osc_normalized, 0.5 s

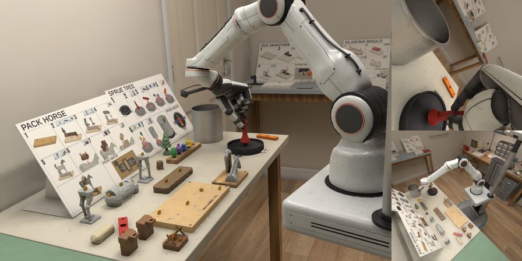R 597 -292 927, -41 -15 -90, 19 -98 8, 0, tips 22 53 176, 23 82 178, 9 64 89, -15 61 79, -31 59 72. Base. Camera -245 974 1341, 62 -73 -27, -77 -63 -8

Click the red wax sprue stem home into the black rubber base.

[0.002, -0.002, -0.064, -0.005, -0.009, 0.013, 1.00, 0.000, 0.000, 0.000, 0.000, 0.000, 0.000, 0.000, 0.000, 0.000, 0.000, 0.000, 0.000, 0.000, 0.000, 0.000, 0.000, 0.000, 0.000]
